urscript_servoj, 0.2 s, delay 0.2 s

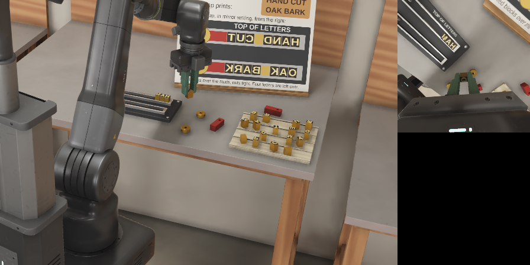R joints -9 31 81 0 68 -55, 562 17 936, 0 0 -100, 90 -44 0, 17. Torso joints 368. Camera -920 -749 1800, 77 38 -52, 48 -88 7
servoj([-0.1644, 0.5482, 1.4069, -0.0023, 1.1863, -0.9522])
rq_move(215)
set_torso([0.368])

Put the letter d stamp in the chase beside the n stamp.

servoj([-0.3594, 0.5815, 1.3723, 0.0001, 1.1868, -1.3089])
rq_move(229)
